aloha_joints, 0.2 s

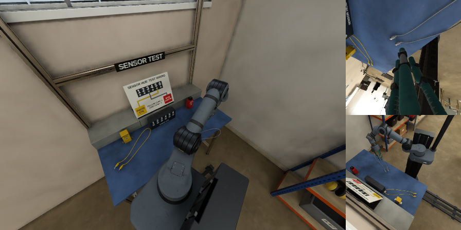R joints 74 15 58 79 -8 84 -92, 191 -463 155, 26 45 -85, -44 -73 -52, 28. Torso joints 916. Base. Camera -11 106 890, 42 -54 -73, -79 -61 0
[1.290, 0.258, 1.016, 1.385, -0.131, 1.463, -1.600, 0.22, 0.916, 0.000, 0.000, 0.000]

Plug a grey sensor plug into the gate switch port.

[1.294, 0.271, 1.171, 1.325, -0.018, 1.441, -1.588, 0.16, 0.916, 0.000, 0.000, 0.000]
